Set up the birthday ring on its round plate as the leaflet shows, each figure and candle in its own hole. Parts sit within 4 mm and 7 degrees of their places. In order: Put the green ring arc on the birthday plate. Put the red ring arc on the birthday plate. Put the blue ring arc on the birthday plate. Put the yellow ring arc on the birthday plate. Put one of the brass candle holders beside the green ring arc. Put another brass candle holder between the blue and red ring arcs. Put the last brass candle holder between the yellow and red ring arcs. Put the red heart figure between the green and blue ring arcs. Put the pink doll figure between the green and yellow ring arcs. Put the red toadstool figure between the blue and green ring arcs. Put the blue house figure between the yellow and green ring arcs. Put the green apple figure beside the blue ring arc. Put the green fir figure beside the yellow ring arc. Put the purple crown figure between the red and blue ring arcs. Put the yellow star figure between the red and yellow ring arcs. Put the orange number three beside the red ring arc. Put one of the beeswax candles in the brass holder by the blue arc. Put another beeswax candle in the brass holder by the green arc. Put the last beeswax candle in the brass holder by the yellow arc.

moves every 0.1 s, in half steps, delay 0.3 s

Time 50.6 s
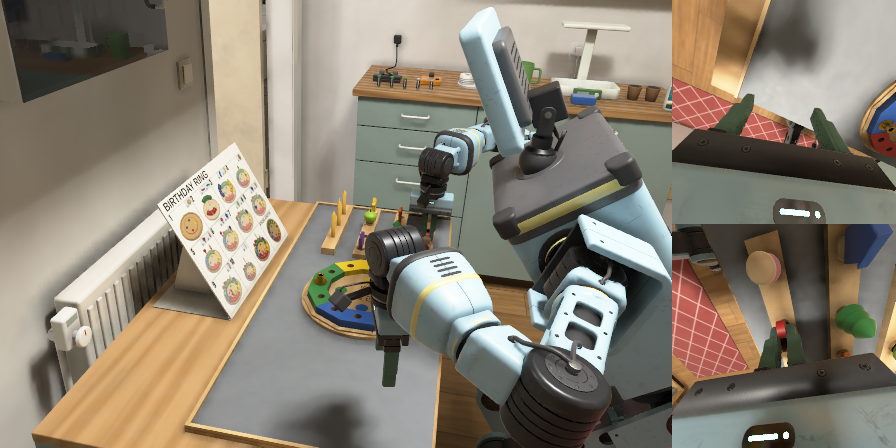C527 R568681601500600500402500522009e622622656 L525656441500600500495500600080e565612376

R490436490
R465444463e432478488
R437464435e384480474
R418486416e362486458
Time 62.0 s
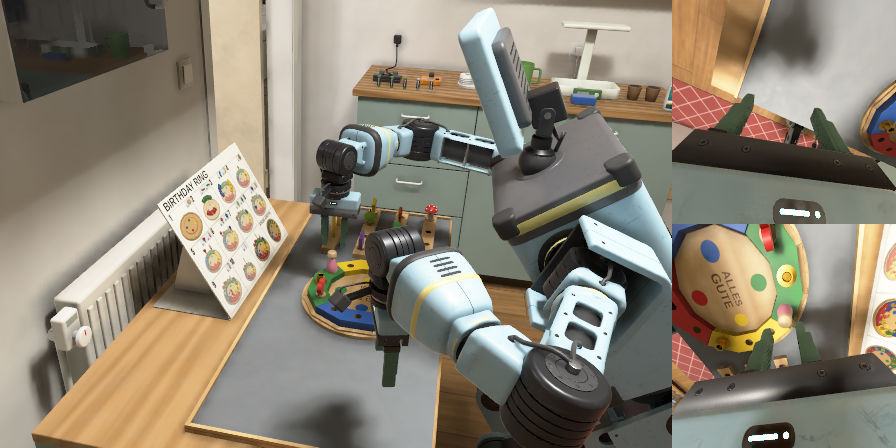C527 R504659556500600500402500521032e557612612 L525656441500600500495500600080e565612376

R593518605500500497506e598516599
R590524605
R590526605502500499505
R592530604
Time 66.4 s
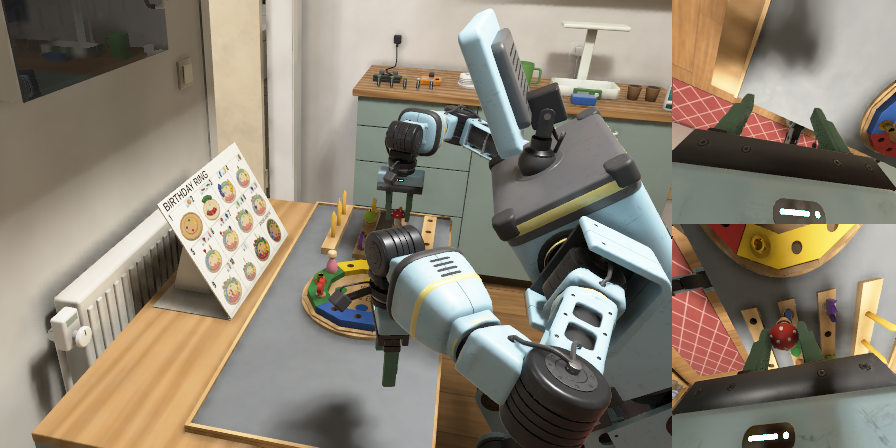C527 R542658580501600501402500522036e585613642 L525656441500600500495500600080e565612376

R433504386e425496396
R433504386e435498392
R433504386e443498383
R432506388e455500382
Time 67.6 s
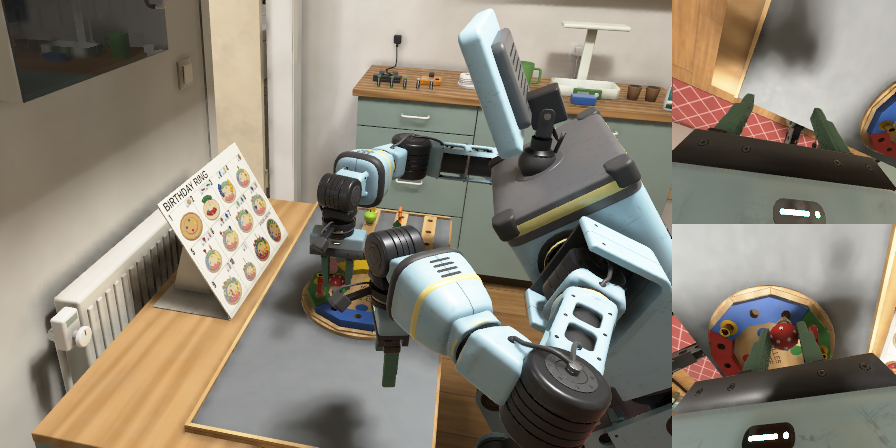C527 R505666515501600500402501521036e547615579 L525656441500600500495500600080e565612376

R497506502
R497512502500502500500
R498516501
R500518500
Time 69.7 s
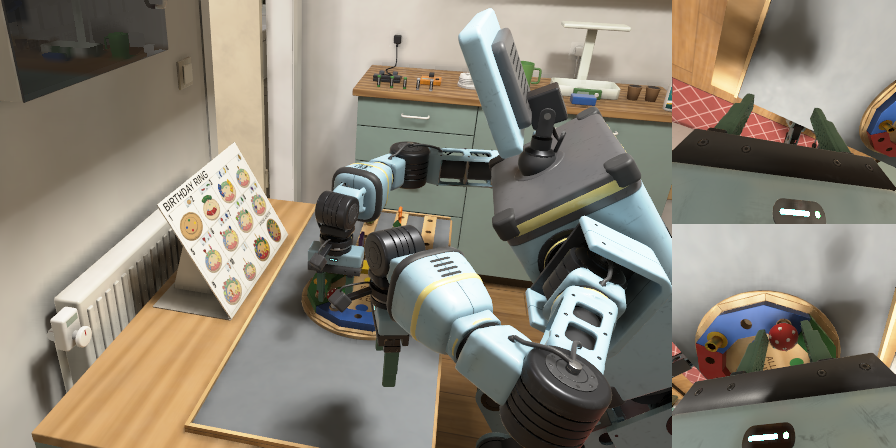C527 R504676515500600501402500522047e547620579 L525656441500600500495500600080e565612376

R502436503
R507416510e505454514
R520426537e508456541
R540462577500500500500e516478588
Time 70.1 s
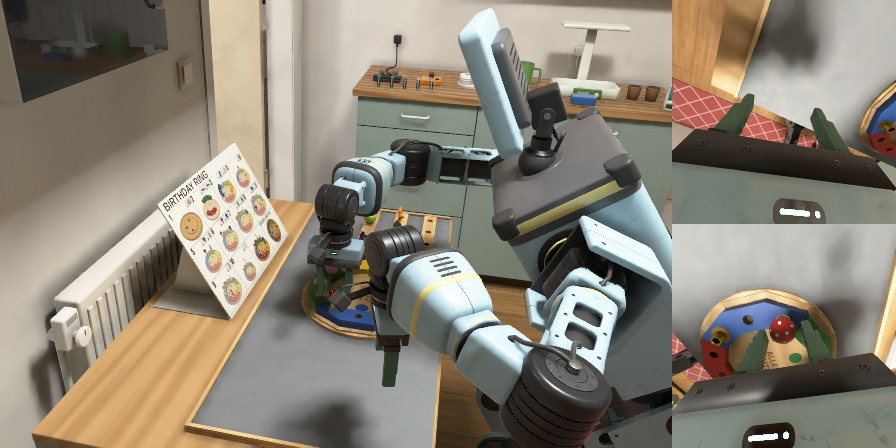C527 R504672516500600501402500522047e547618579 L525656441500600500495500600080e565612376

R555496608500500500492e529500626
R564516620e539510630
R567522624500500500491e553514632
R567524624e565520628
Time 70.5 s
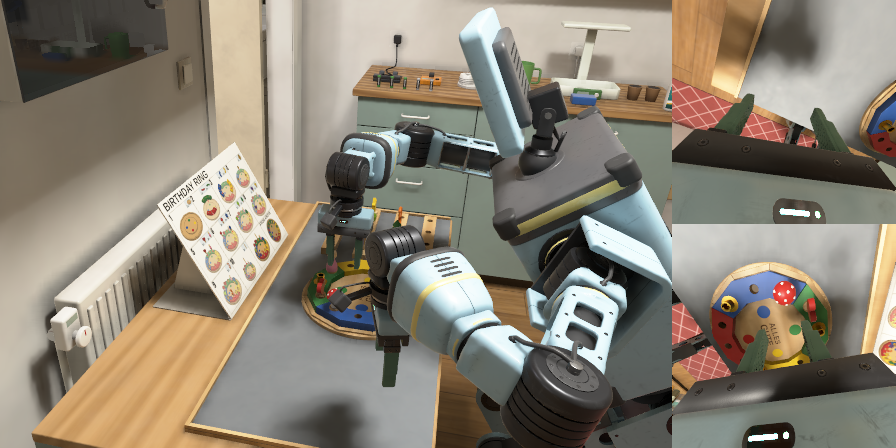C527 R508658524500600501402500522047e549610589 L525656441500600501495499600080e565612376

R567526624500500497493e575518618
R567524624
R567526624
R565526621
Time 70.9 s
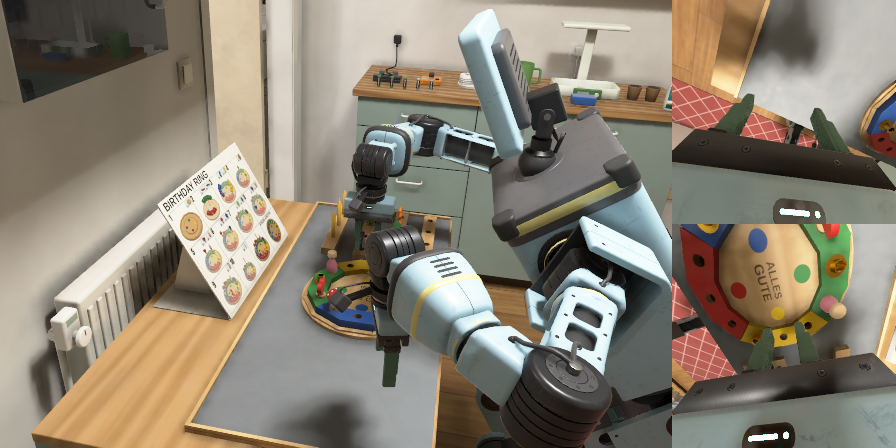C527 R522662550499600500402499522030e560613617 L525656441500600500495500600080e565613376

R556522603500498500500
R540516575e576504548
R523510545
R509504518
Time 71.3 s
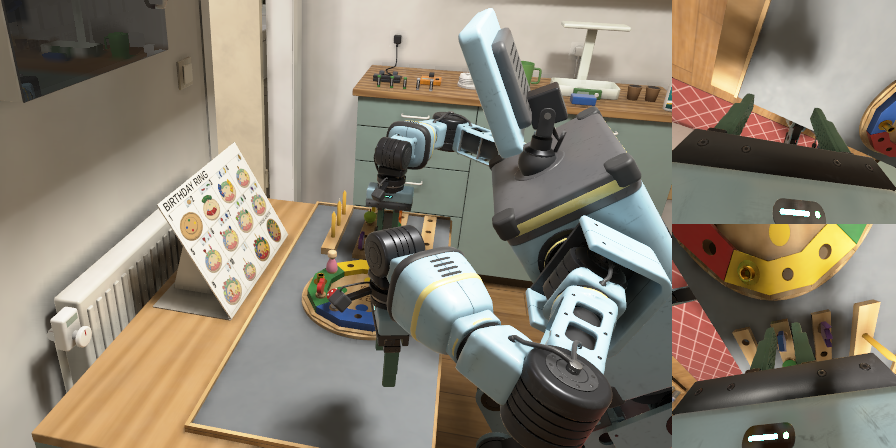C527 R538668580500600500402500522023e581617640 L525656441500600500495500600080e565612376

R502500503
hold
hold
R500514500
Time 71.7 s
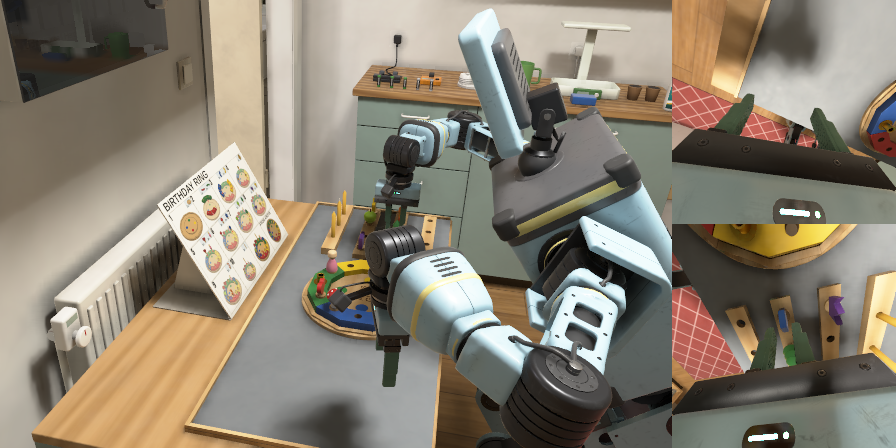C527 R543669588500600500402500521023e592618647 L525656441500600500495500600080e565612376

R500528500502502499500
R500538500
R499540498
R500532500
R500520500500500500477
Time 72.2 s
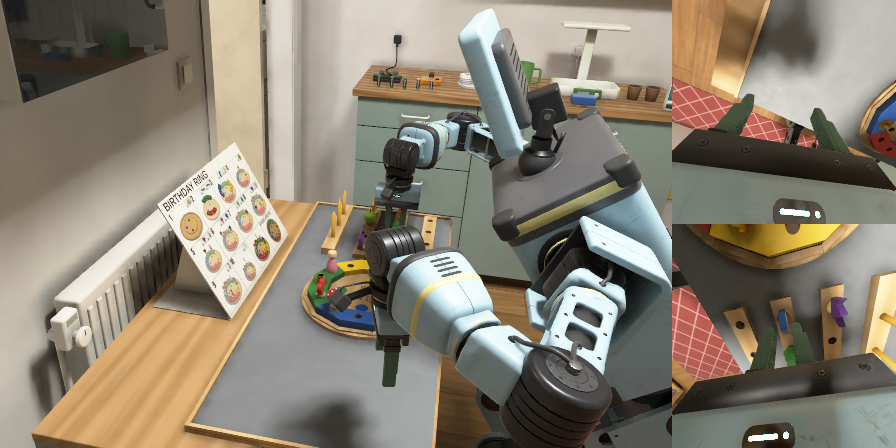C527 R543672588500600500402500521023e592619647 L525656441500600500495500600080e565612376

R500510500
hold
hold
hold
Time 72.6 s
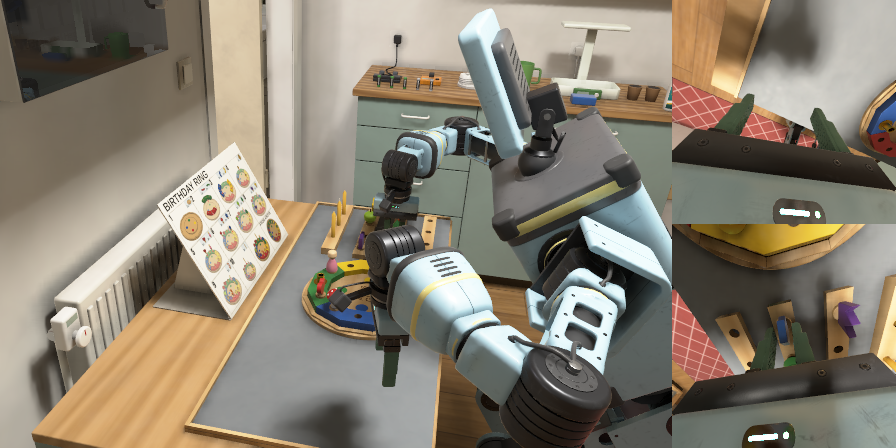C527 R543679587500600501402500522023e591622647 L525656441500600500495500600080e565612376

hold
R500498500
R500484500
R497468500
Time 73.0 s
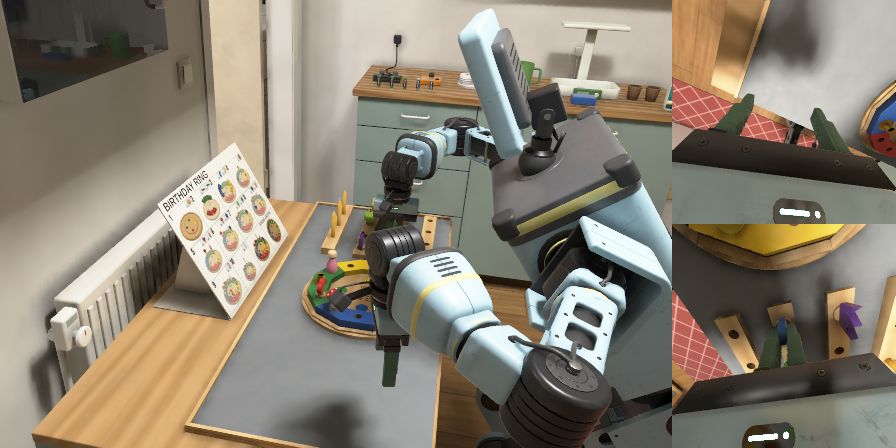C527 R543679587500600501402500522009e591622647 L525656441500600500495500600080e565612376

R486448488
R469438471e461468477
R438450444e428468454
R410470420500498500500
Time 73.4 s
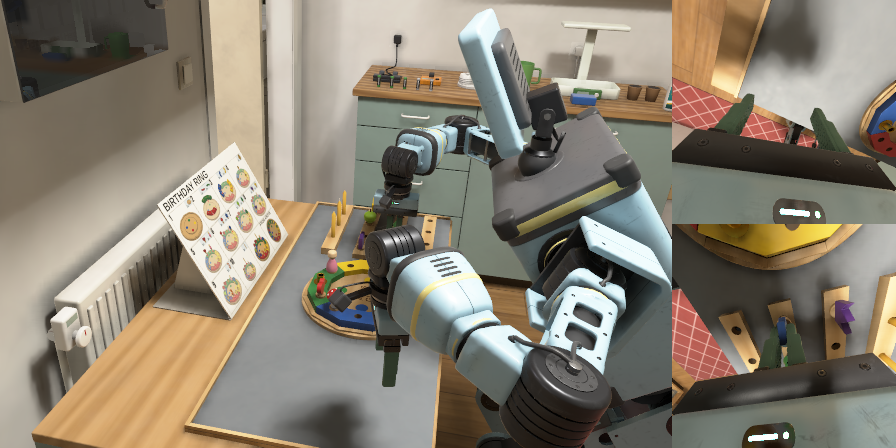C527 R542675587500600501402500522009e591621647 L525656441500600500495500600080e565612376

R401486409
R406492413498500501500
R431508437
R458522464
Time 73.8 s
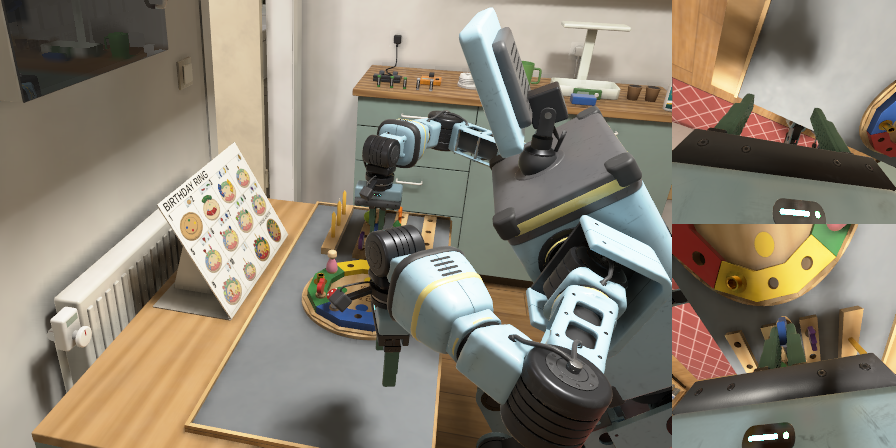C527 R527665574501600501402501521009e577616636 L525656441500600500495500600080e565612376

R482520486
hold
hold
hold
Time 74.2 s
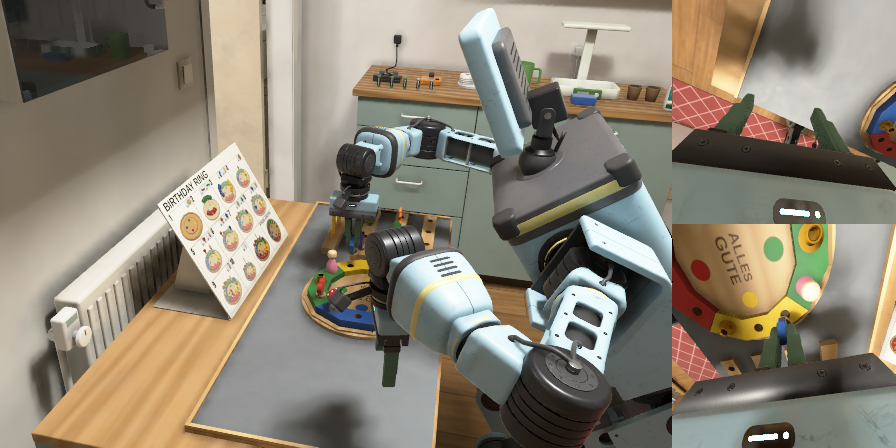C527 R514667562501600500402501521009e563617622 L525656441500600500495500600080e565612376

R500508500
R502516499
R502518499e501502502
R500516500
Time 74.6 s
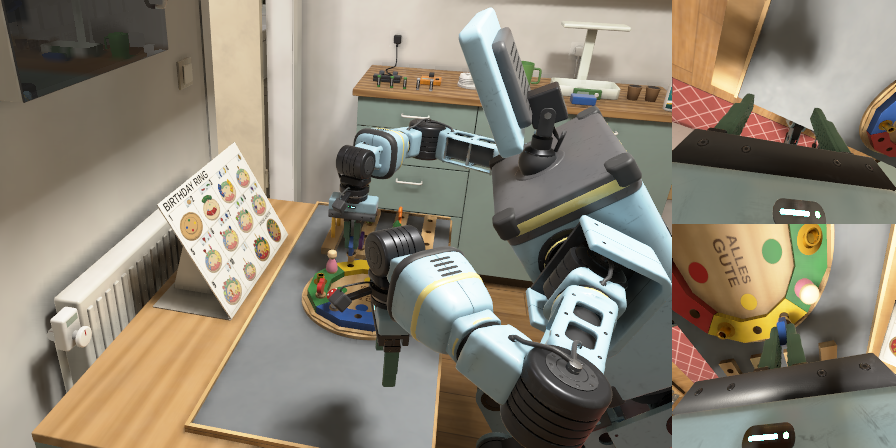C527 R514668562500600500402500521009e562617621 L525656441500600500495500600080e565612376

R498518501
R500522500
R500520500
R500512500
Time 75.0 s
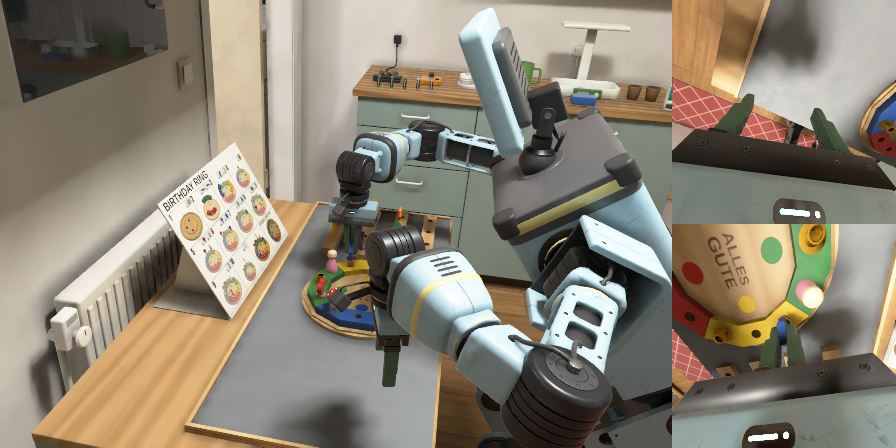C527 R514671562500600500402500521009e562618621 L525656441500600500495500600080e565612376

R500506500
hold
hold
R500502500498500501510
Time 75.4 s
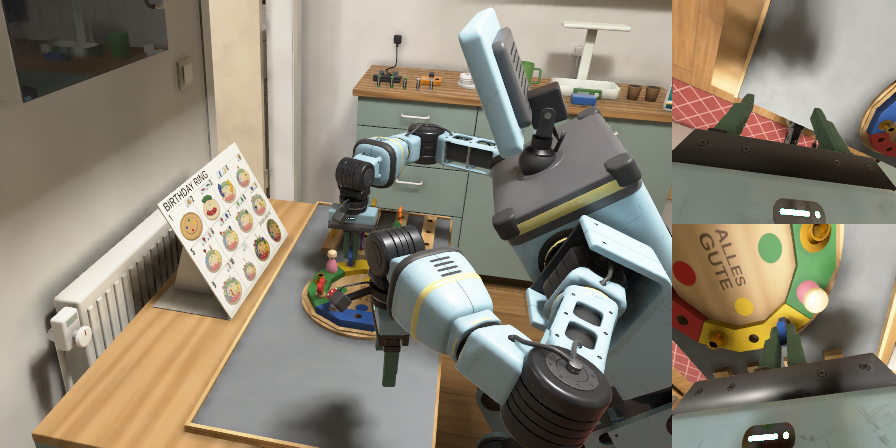C527 R514675562500600500402500521009e562620621 L525656441500600500495500600080e565612376

R500502500498500501509
hold
hold
R500490500
R500470500
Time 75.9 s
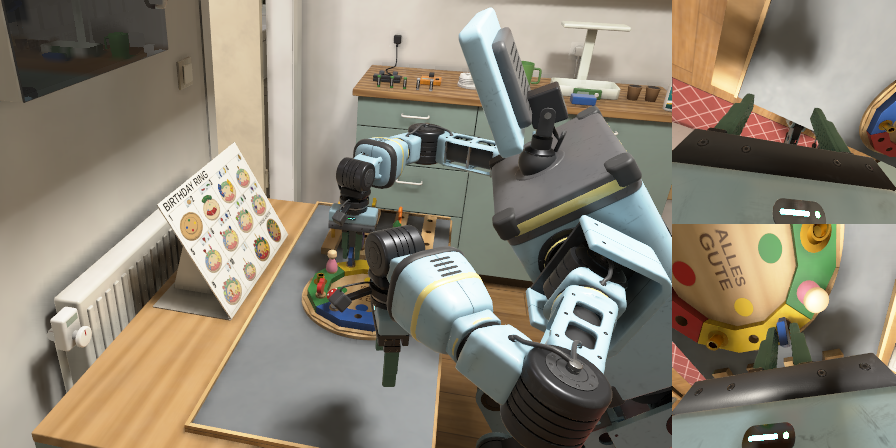C527 R514675562500600500402500521018e563620622 L525656441500600500495500600080e565612376

R501444502
R501420504502498499500
R505426526502494499500e511460512
R514454559500488500500e535472541
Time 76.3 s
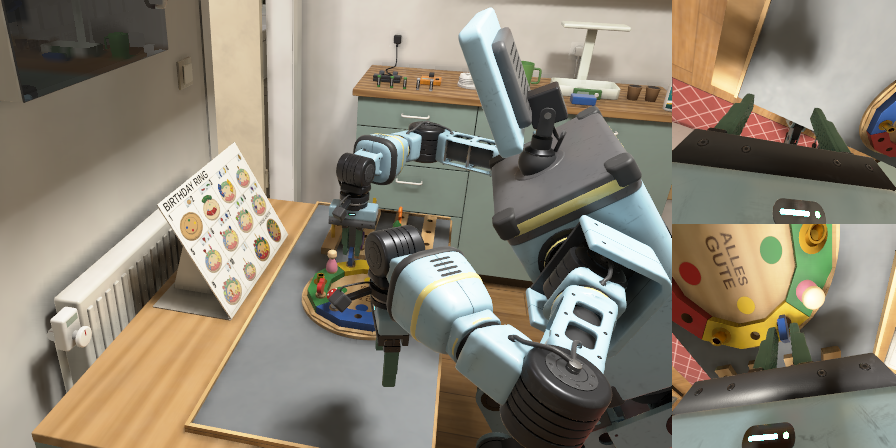C527 R514671562500600499402500521018e563619622 L525656441500600500495500600080e565612376

R521486592500480500510
R525510611500476500500
R527526620500472500517
R528528621500470500500
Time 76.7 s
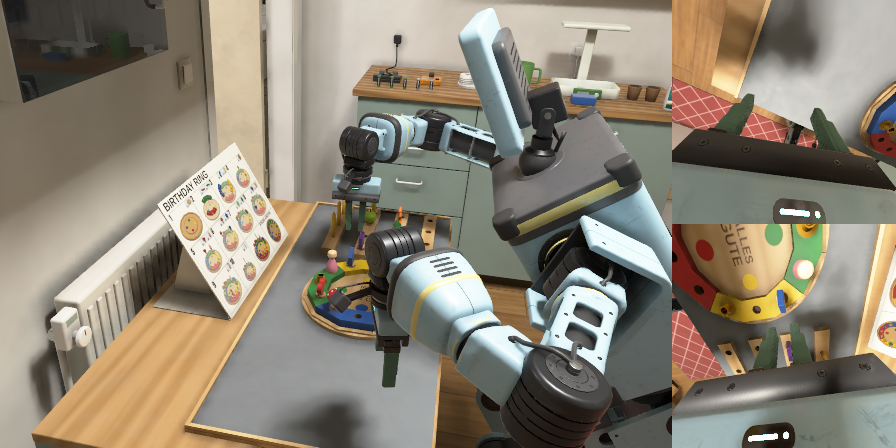C527 R516658570500600500401500515018e566612626 L525656441500600500495500600080e565612376

R528528621500468500509e580512558
R528528621500470500500e579506549
R525526618503472500500
R525524614503476500500
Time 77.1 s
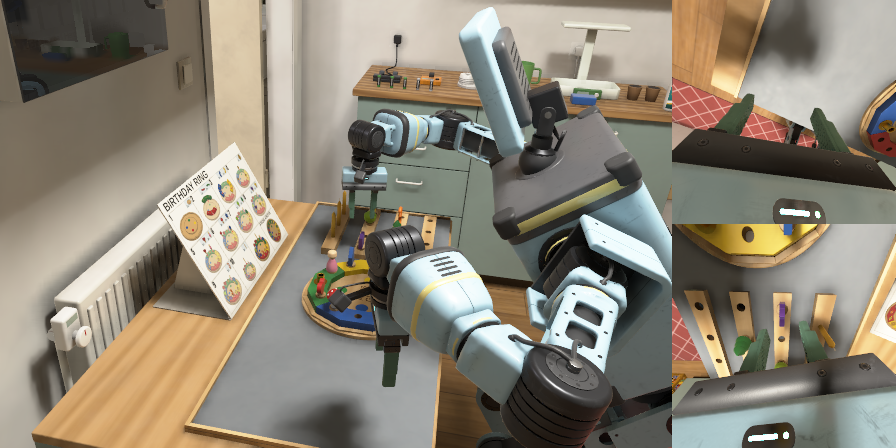C527 R522663596500600500400500493049e582616640 L525656441500600500495500600080e565612376

R522522593500480500500
R516516568500488500500
R507508540500494500500
R503504518
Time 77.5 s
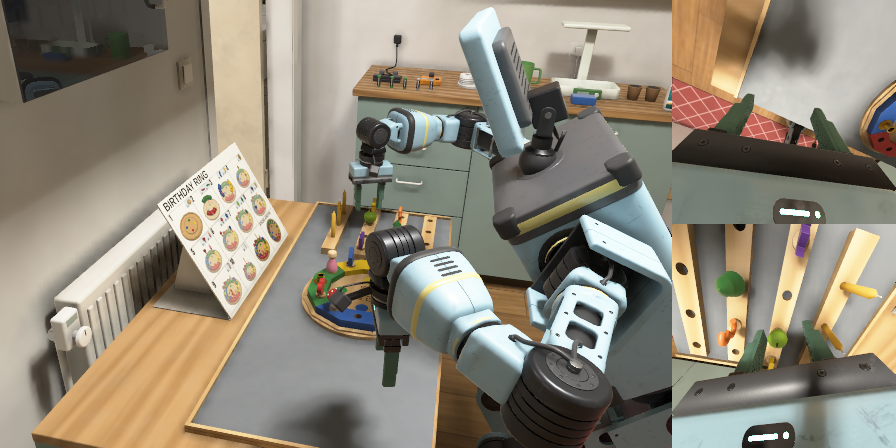C527 R528669621500600500404500474051e598618649 L525656441500600500495500600080e565612376

hold
hold
hold
hold
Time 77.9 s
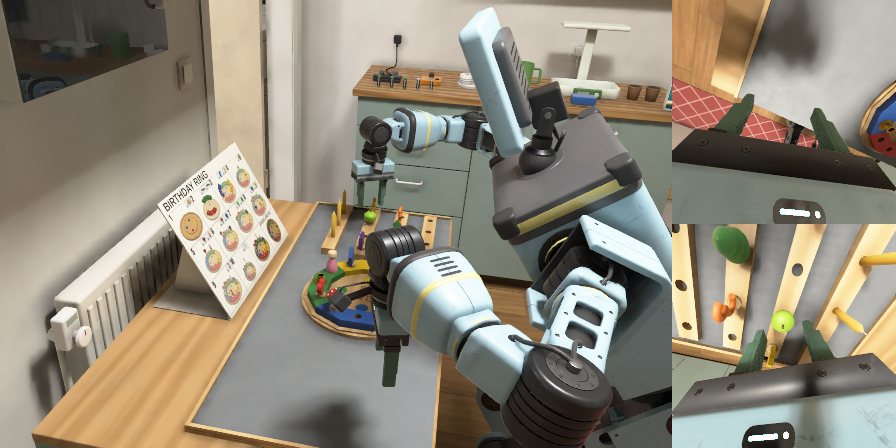C527 R530670629500600499405500469051e603620652 L525656441500600500495500600080e565612376

hold
R499498498
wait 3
R502516499502500499500
R502530496
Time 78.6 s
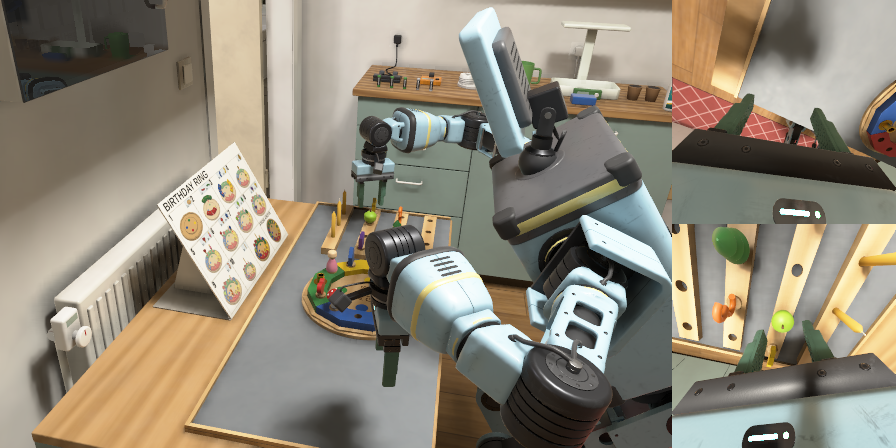C527 R530670629500600500405500469051e603620652 L525656441500600500495500600080e565612376

R500540497
R500542500
R501534502
R500522500500502500460
